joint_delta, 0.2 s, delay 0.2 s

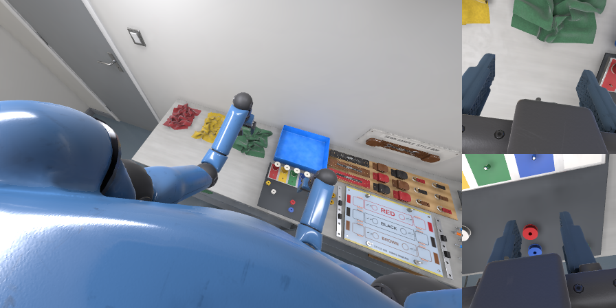R joints 7 0 95 0 -95 -7, 436 -263 914, 0 -1 -100, 0 -100 1, 46. L joints -8 22 96 -2 -107 8, 587 148 1086, 20 0 -98, 0 -100 0, 94. Torso joints 845. Base. Camera 90 23 1752, 44 17 -88, 36 -93 0

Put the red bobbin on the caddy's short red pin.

R464425509500562536499 L500501498500501500500
